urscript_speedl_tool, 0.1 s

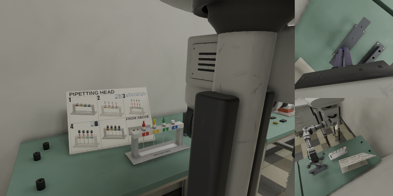R 276 298 987, 7 94 34, 98 0 -20, 6. Base. Camera 449, 0 24 97, 100 -1 0

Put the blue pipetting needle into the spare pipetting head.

speedl(in_tool([0.032, 0.000, -0.084, 0.00, 0.00, 0.00]), a=5)
rq_move(255)
set_base([0.000, 0.000, 0.00])
